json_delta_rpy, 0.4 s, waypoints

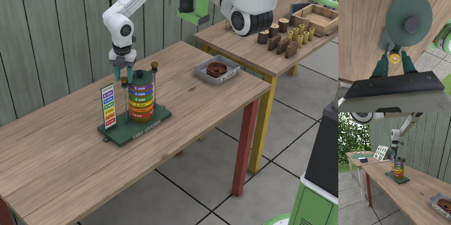R 717 239 256, 0 0 -100, -83 -57 0, 38. Base. Camera -408 1129 1201, 55 -56 -62, -71 -71 1

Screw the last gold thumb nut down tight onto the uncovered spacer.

{"arm": {"position": {"x": -14.4, "y": 6.8, "z": 32.6}, "rotation": {"roll": 0.0, "pitch": 0.0, "yaw": 11.2}}, "base": {"forward": 0.2, "left": -0.2, "turn_left": 0.0}}
